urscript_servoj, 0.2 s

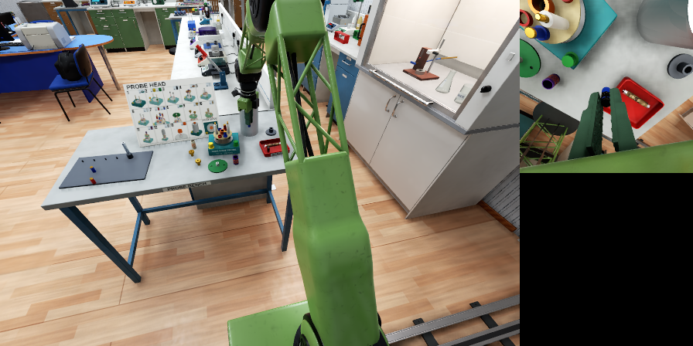R joints -1 39 91 0 49 -51, 910 23 137, 0 1 -100, 79 -62 0, 12. Torso joints 633. Base. Camera 20 176 679, 71 -16 -69, -22 -97 0
servoj([-0.0256, 0.6780, 1.5964, 0.0074, 0.8631, -0.8846])
rq_move(226)
set_torso([0.633])
set_base([0.000, 0.000, 0.0000])

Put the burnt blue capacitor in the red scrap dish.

servoj([0.0229, 0.6712, 1.6650, 0.0047, 0.8035, -0.9317])
rq_move(233)
set_base([0.000, 0.000, 0.0002])
